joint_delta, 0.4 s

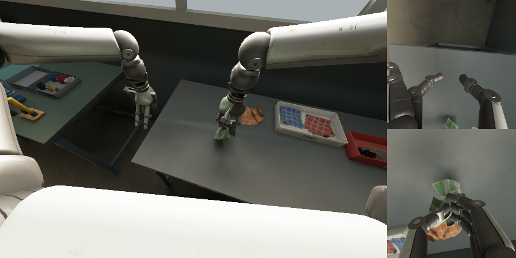R joints 116 27 -113 114 -71 16 109, 471 -108 987, 1 1 -100, 40 92 1, 0, tips 0 -12 143, 23 -1 144, 0 6 147, -23 0 145. L joints 113 41 -119 103 -72 13 -44, 537 250 954, 1 0 -100, 98 -22 1, 30, tips 0 25 145, 23 -101 131, 0 -23 147, -23 -102 129. Torso joints 729. Base. Head 5 56. Camera 126 6 1443, 55 5 -83, 9 -100 0

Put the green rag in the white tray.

R522603471547484493567499t500506497i500501500m500494498r500499500 L500500500500500500500501t500500500i500497497m500500500r500499500 B500500500
